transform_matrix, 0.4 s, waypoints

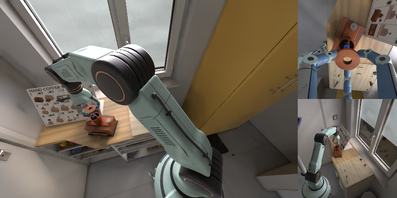R 496 310 253, -1 0 -100, 78 -62 0, 52, tips 0 -34 146, 30 17 146, -28 16 146. Base. Camera 36 173 733, 57 -31 -76, -48 -88 0
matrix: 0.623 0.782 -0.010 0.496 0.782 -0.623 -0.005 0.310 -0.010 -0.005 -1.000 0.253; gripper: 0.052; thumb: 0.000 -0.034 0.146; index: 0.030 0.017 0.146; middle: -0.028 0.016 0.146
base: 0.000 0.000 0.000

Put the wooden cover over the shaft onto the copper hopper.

matrix: 0.623 0.782 -0.009 0.493 0.782 -0.623 -0.003 0.317 -0.008 -0.005 -1.000 0.251; gripper: 0.037; thumb: 0.000 -0.021 0.143; index: 0.013 0.008 0.141; middle: -0.012 0.006 0.140
